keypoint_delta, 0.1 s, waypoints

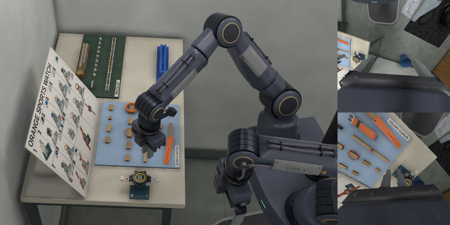R 9 1285 953, 0 100 1, 67 0 -74, 16. L 212 1063 641, 0 100 0, 25 0 -97, 110. Base. Camera 1384, 5 75 66, 100 -6 0

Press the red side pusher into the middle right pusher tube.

R499512561513501513487501488 L500500500500500500500500500 B500500500
